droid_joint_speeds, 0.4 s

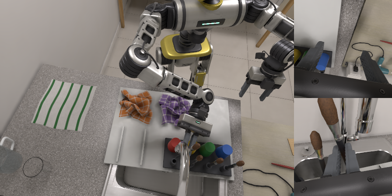R joints 105 27 -122 105 -155 94 106, 588 -202 340, 85 -48 -24, -43 -87 22, 10. L joints 86 38 -66 117 84 -102 55, 416 111 353, 24 -10 -96, 35 94 0, 72. Torso joints 445. Base. Camera 702 -379 1011, -45 10 -89, 16 99 3

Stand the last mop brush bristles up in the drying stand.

[-0.04, 0.00, -0.01, -0.08, -0.03, -0.05, 0.00, 0.93, 0.00, 0.00, 0.00, 0.00, 0.00, 0.00, 0.00, 0.35, 0.000, 0.000, 0.000, 0.000]
